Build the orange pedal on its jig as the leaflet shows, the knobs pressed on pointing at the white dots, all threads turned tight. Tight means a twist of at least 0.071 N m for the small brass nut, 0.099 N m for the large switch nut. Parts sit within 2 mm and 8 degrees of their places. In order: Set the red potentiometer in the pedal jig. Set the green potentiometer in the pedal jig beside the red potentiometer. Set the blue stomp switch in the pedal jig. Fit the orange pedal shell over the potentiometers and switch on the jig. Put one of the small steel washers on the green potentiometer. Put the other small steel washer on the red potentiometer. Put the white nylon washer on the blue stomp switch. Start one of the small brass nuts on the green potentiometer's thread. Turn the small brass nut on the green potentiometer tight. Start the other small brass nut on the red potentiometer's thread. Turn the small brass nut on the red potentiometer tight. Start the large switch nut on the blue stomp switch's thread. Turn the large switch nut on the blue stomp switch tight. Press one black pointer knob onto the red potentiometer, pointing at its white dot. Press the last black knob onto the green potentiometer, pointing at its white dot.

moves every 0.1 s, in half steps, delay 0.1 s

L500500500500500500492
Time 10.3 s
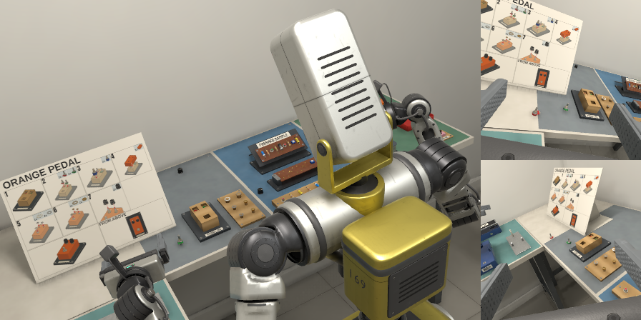C532 R530670538403523502502503600110e608722515 L413684466477518596596487525110e472716377

L489504505496496500500
L471508514487488499486
L454516529479482497500
L447522543471476495481
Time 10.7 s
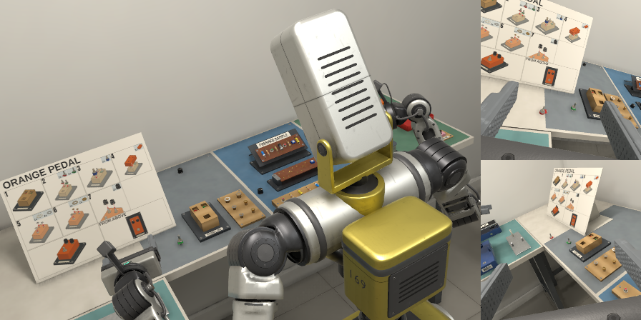C532 R531670538403523502502503600110e608722515 L409686468472524593594488532088e468714376

L452528562466468491500
L464532578462462489480e353438544
L483530570464462488500e357430563
L505526549468466487500e381414559
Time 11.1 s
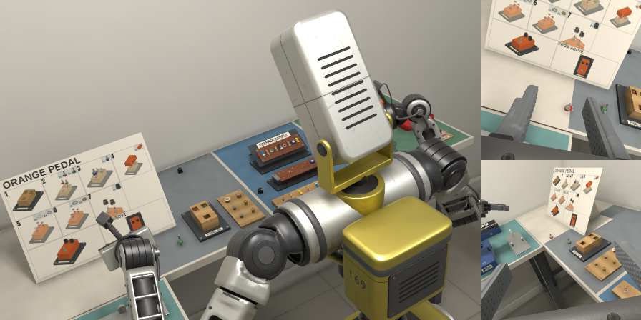C532 R530670538403523502502503600110e608722515 L400692483455549574583493555049e443703379

L523526535471470485500
L517518520479478490500e429410545
L504508507e475478528
L500502500499498498500e502534518
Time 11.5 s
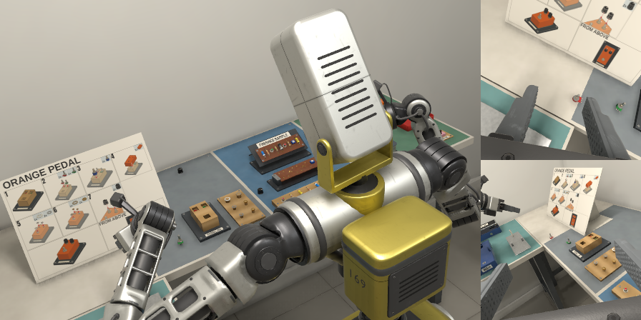C532 R530670538403523502502503600110e608722515 L403697489447564555571498570049e421682391

Le511552517
Le513556520
Le516556525
L499502503500498500491e514552529
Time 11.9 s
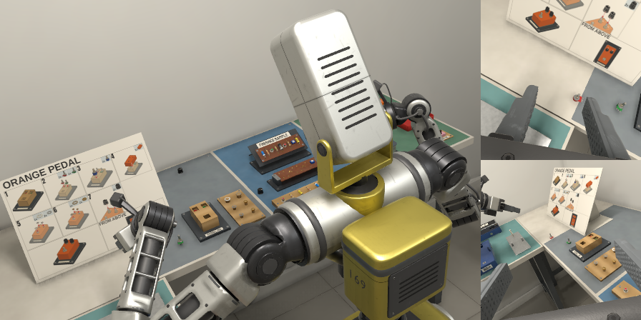C532 R530670538403523502502503600110e608722516 L403697489447565554571498571049e422692395

L502514518496488498500e490520544
L501526531492476495500
L499532536491468494500
L493540545496462498500
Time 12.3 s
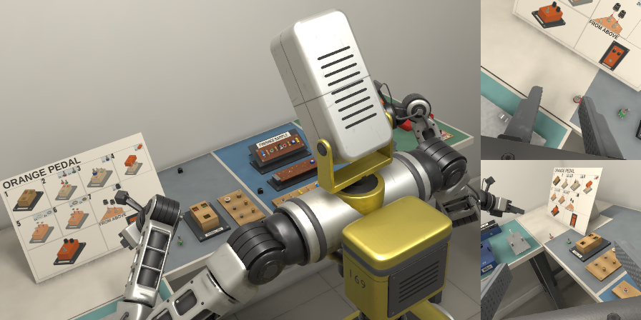C532 R530670538403523502502503600110e608722515 L403701494442568545561499579040e421697404

L486546559501458502500e502538608
L485550566502458503500e493506597
L487550561502462506500e480466579
L486548552502464506500e478454573
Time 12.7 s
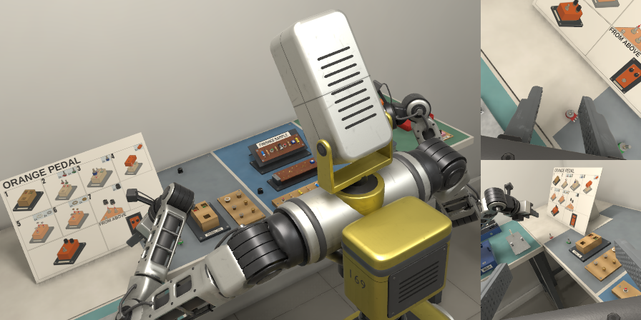C532 R530670538403523502502503600110e608722516 L400711506431567525534500594040e419701426

L486548542500468504500e488464567
L490548533500474504500e498478556
L495548522501484502500e502488537
L497548514e501494516
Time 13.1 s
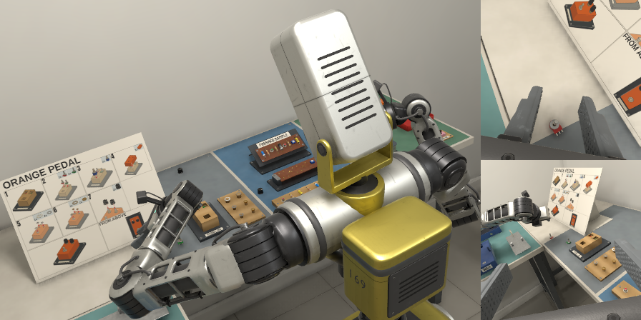C532 R530670538403523502502503600110e608722515 L397720514424564510513501599040e416693441

L499542506e499496503
L501534502500500500500e498496501
L500520500
L500508500
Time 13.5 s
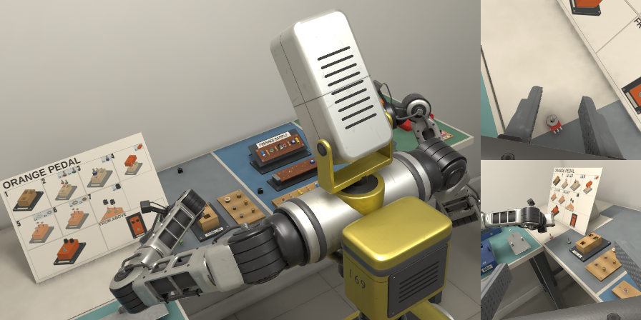C532 R530670538403523502502503600110e608722515 L397729516424564508510500599040e416692443

hold
hold
L500502500500500500488
L501514502e498494501
L503526501502500499487e497490502
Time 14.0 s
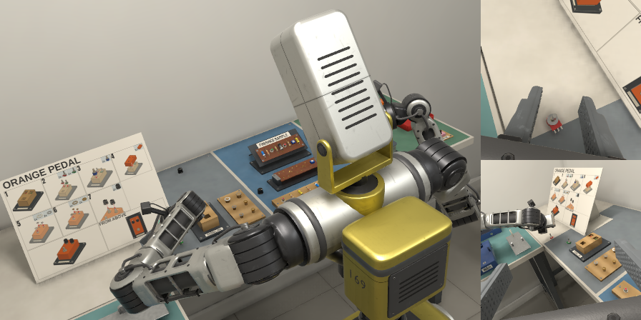C532 R530670538403523502502503600110e608722515 L397730516424564508510500599035e416692443

L503528501e498496501
L502526499e499498503
L502524499e499494506
L500520500499500498496e499496503
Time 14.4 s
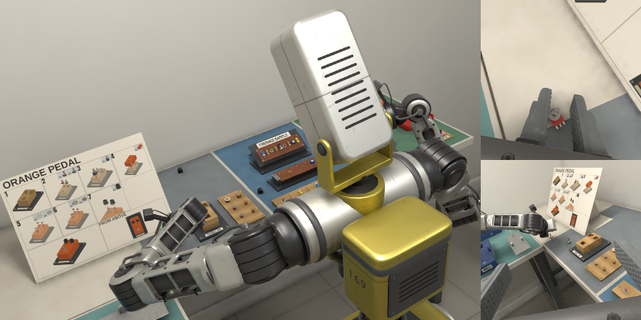C532 R530670538403523502502503600110e608722515 L397736516424564508510499599022e416691444

L500514500e499496503
L502512499500500500500e499496503
L500506500e499496503
hold
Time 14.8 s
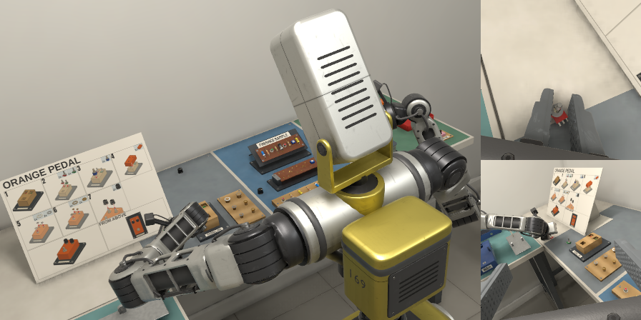C532 R530670538403523502502503600110e608722515 L397739516424565508510500599018e416690445

hold
hold
L500500500500500500482
hold
hold
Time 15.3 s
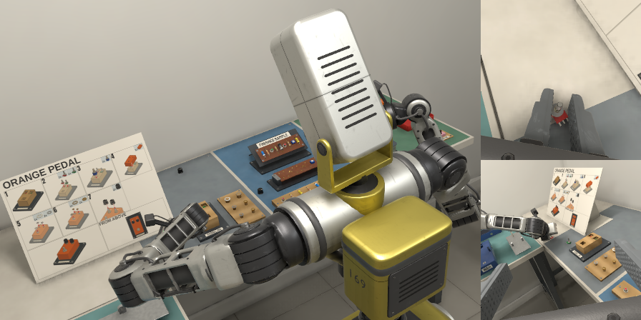C532 R530670538403523502502503600110e608722515 L397739516424564508510500599009e416690445

hold
hold
hold
L502478503e493484504
L504458507500504500500e488466508
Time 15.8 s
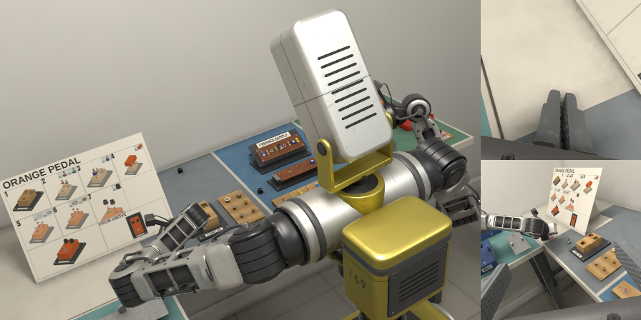C532 R530670538403523502502503600110e608722515 L397739516424564508510500599005e416690445

L510460520500518500500e485456502
L518472531500534500500e488462496
L527478547500548500500
L533478559500556500500
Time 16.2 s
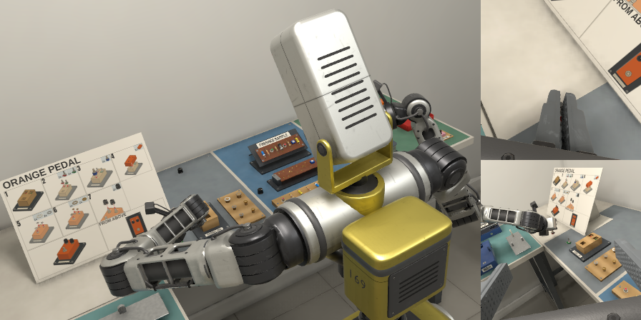C532 R530670538403523502502503600110e608722515 L401731522427564521528500596005e413682445

L538478563500560500500
L540476562500562500500
L540476562500562500500
L542476561500562500500
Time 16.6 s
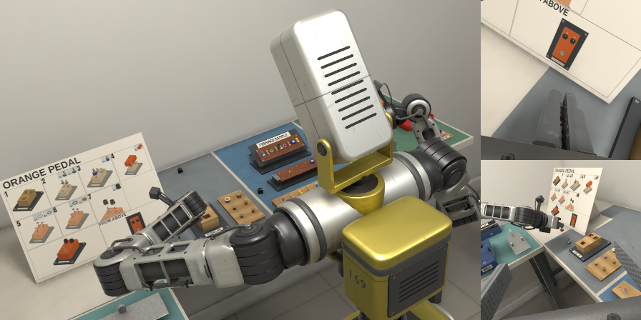C532 R530670538403523502502503600110e608722515 L408727534440564548563500578005e411679442

L542474561500562500500
L545476559502562499500
L544478557502562499500
L544478555499560498500
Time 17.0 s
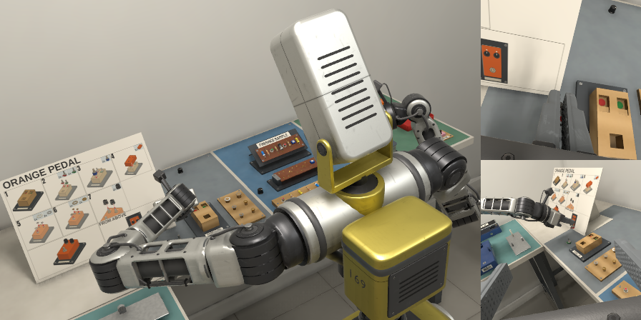C532 R530670538403523502502503600110e608722515 L418721548473565571593500536005e410675441

L542478551500556500500
L538480545500552500500
L533484536500546500500
L526488529501540502500
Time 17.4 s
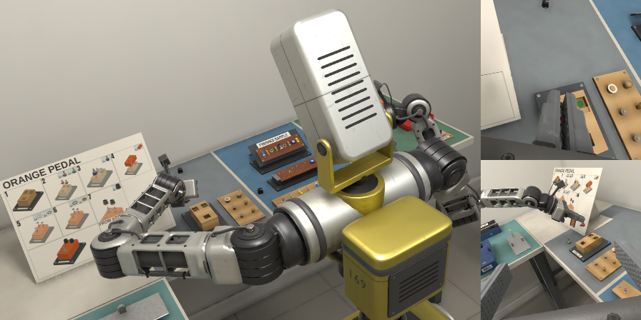C532 R530670538403523502502503600110e608722515 L427716559504565576600500496005e411670446

L521498522501528502500
L515510516500516500500
L508520509500508500500
L501522502e502506503
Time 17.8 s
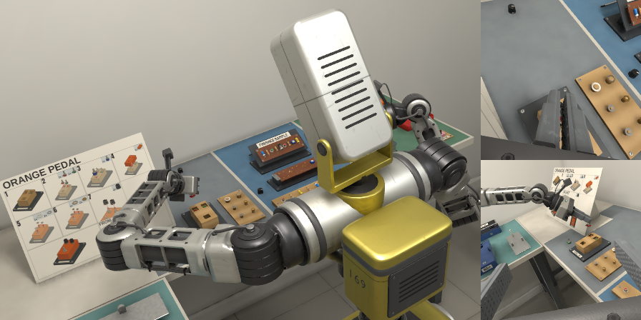C532 R530670538403523502502503600110e608722515 L431717564517565574597500478005e413670452

L502516499e501502502
Le500498500
L500502500
hold
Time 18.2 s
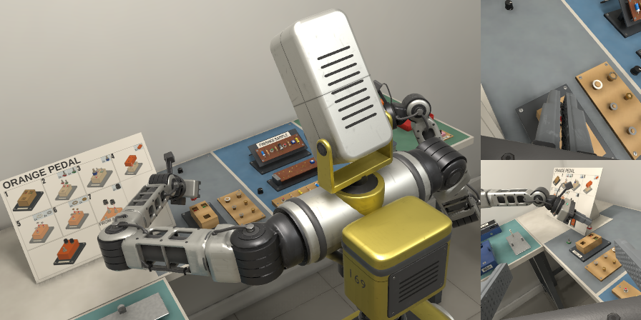C532 R530670538403523502502503600110e608722515 L431719564517564575597500477005e413671452

hold
hold
L499514498
L496526498
L496530498
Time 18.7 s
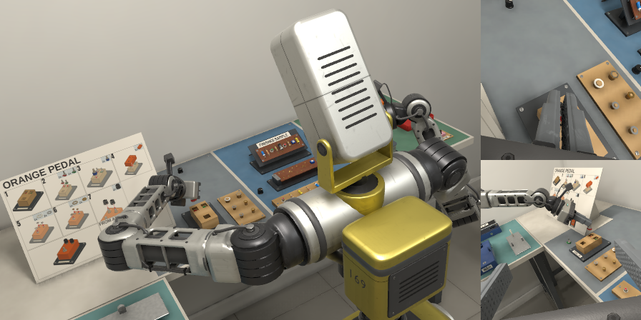C532 R531670538403523502502503600110e608722515 L431721564517565574597500477005e413671452

L498524501
L501520502499500498500
L501514502
L500508500
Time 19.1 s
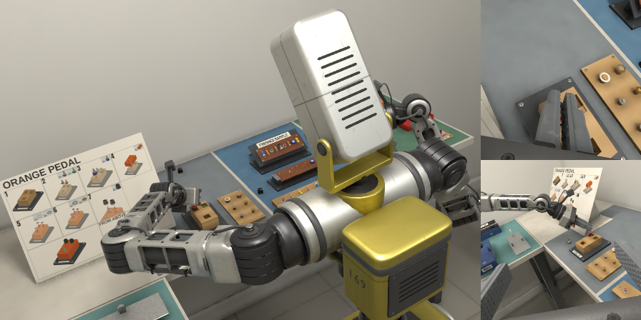C532 R530670538403523502502503600110e608722515 L430726564518565574597500477005e414674453

hold
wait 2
L500502500
L500506500501500502500
L500508500
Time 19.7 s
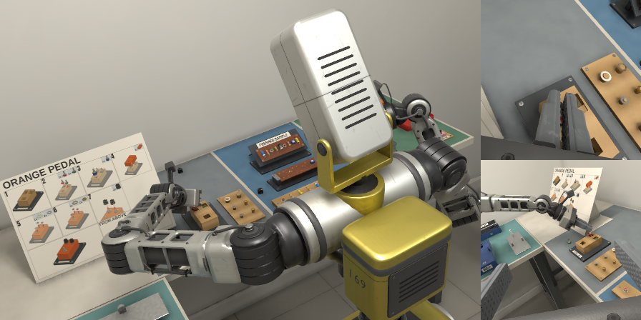C532 R530670538403523502502503600110e608722515 L430727564518565574597500477005e414675453

L502506499
L501504502
L500504500
L500506500
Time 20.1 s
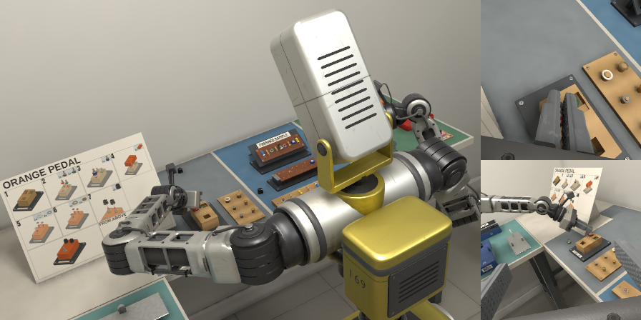C532 R530670538403523502502503600110e608722515 L430728564517564575597500477005e414675453

L500504500
L500504500
L500508500
L500508500
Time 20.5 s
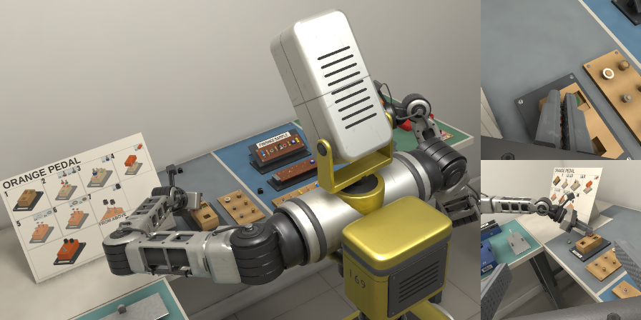C532 R530670538403523502502503600110e608722515 L430730564517564575597500477005e414676453

hold
L500502500
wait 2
L500502500500500500520
hold
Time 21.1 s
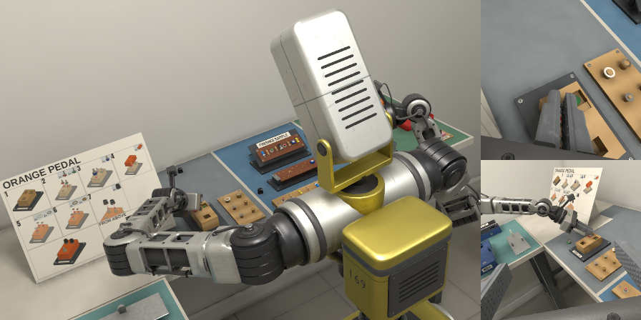C532 R530670538403523502502503600110e608722515 L430731564517564575597500477005e414676453

hold
hold
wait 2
L500478500
L497458495500498500504
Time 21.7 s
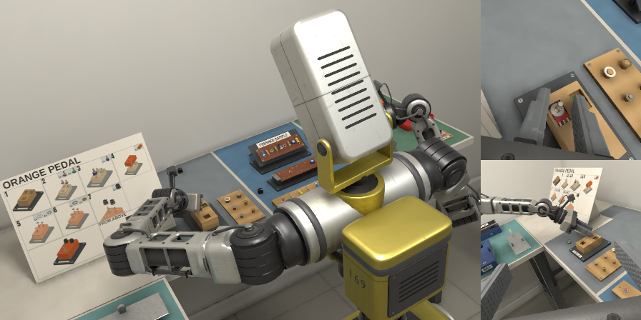C532 R530670538403523502502503600110e608722515 L430731564517564575597500477025e414676453

L487452475498490501500
L479462452496480500506
L469478432493470500500
L463494419490462499506
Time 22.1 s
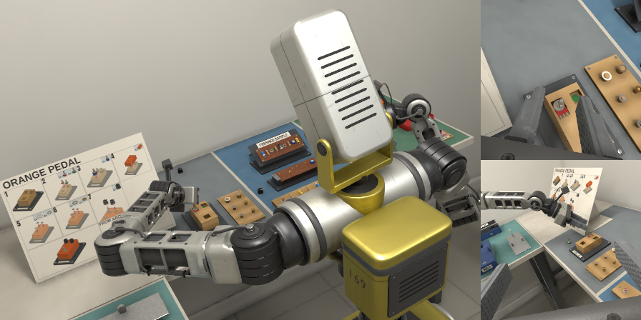C532 R530670538403523502502503600110e608722515 L428722558511565575599500485035e411671447

L464504426490462499500
L472510442493468500500
L482524461494482499500
L489536476
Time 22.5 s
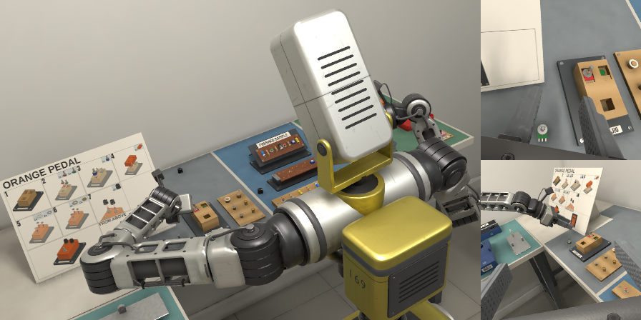C532 R530670538403523502502503600110e608722515 L421722543492570571599500511041e409669435

L495536489500498500500e501506497
L500528496
hold
L500504500
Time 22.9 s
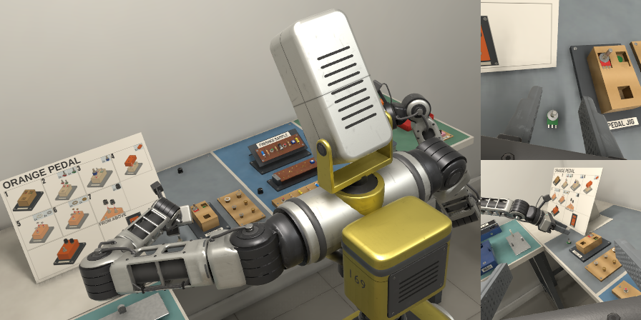C532 R530670538403523502502503600110e608722515 L419729539490571570599500514041e409671433

hold
hold
L501514502500502500487
L500528500499502498481
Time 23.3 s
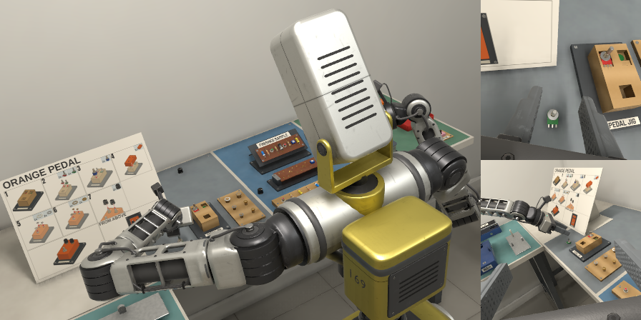C532 R530670538403523502502503600110e608722515 L419729539490571570599500514041e409671433

L500534500
L500528500
L500524500
L498520501500500500497
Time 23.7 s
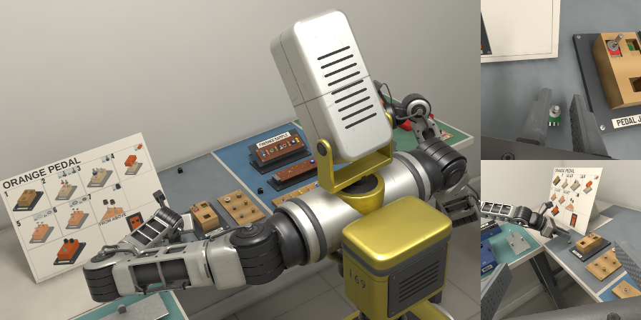C532 R530670538403523502502503600110e608722515 L419736539491571570599500513022e409674434

L500516500
L500512500
L500506500
hold
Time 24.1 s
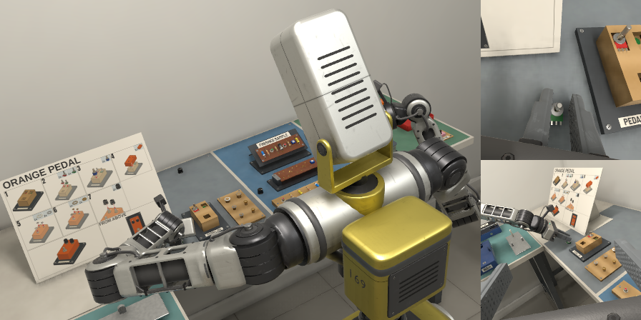C532 R530670538403523502502503600110e608722515 L419739539491571570599500513019e410676435

hold
L500500500500500500482
hold
hold
hold
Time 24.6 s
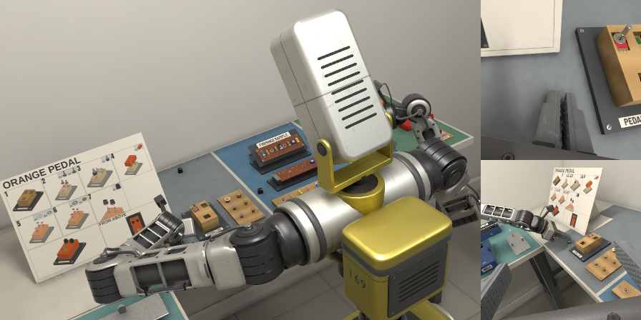C532 R530670538403523502502503600110e608722515 L419739539491571570599500513005e410676435

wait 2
L500480500
L501458502
L505436508
L513428520500498500500e497468514
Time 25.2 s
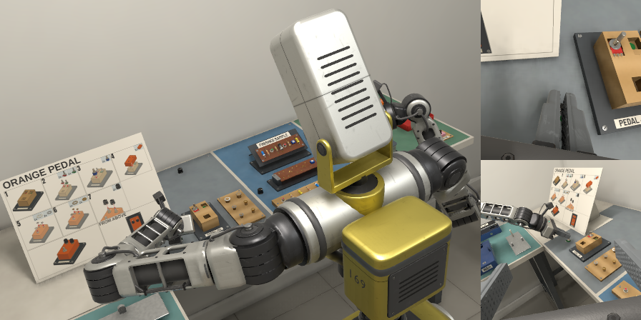C532 R530670538403523502502503600110e608722515 L419735540491571570599500513005e409674434

L526432545500490500500
L540446567500484500500
L546464575501484502500
L545482574501484502500
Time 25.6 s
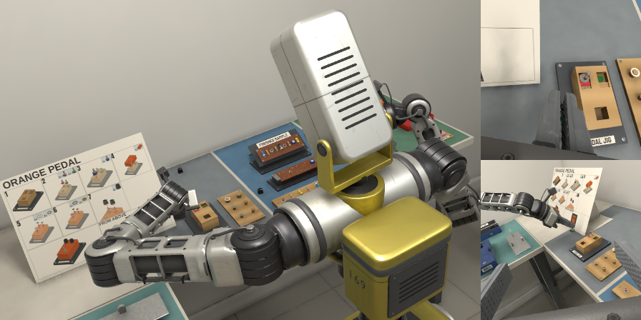C532 R530670538403523502502503600110e608722515 L425721549487571569598499520005e410670443

L539490565500486500500
L537494557500488500500
L527504542500492500500e526502552
L518518529501494502500e520504535
